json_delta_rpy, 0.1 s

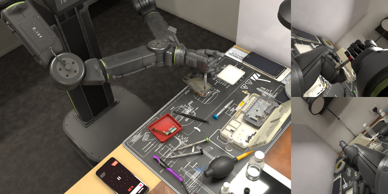R 560 182 162, 40 92 -1, 92 -40 0, 0, tips 46 84 66, 19 39 47, 4 37 44, -10 35 39, -24 38 54. L 545 129 86, 79 -62 0, -62 -79 0, 12, tips 14 -22 91, 14 -57 92, 6 -36 62, -8 -34 56, -18 -33 50. Base. Camera 937 -415 763, -53 39 -75, 69 72 -11

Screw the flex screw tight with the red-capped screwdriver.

{"right": {"position": {"x": 0.2, "y": -0.1, "z": -0.4}, "rotation": {"roll": -0.3, "pitch": 0.2, "yaw": 0.0}}}
